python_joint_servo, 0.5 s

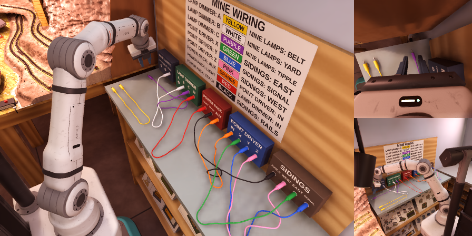R joints -39 26 81 8 52 -49, 550 432 95, 20 31 -93, 98 -13 17, 26. Torso joints 311. Camera 150 -527 727, 36 62 -69, 86 -52 -2
arm.servo_j([-0.683, 0.454, 1.415, 0.145, 0.915, -0.852])
arm.gripper.move(0.026)
torso.move(0.311)

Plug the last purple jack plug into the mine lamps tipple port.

arm.servo_j([-0.669, 0.519, 1.484, 0.169, 0.785, -0.896])
